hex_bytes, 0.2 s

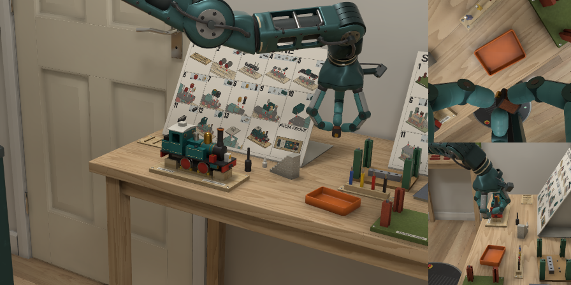R 262 462 1399, 0 100 0, -19 0 -98, 18, tips 0 -15 134, 16 9 137, -16 9 137. Base. Camera 1433, 1 33 94, 100 -2 0

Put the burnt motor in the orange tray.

8018008E2800800800F96800800800800800800800800800800800800
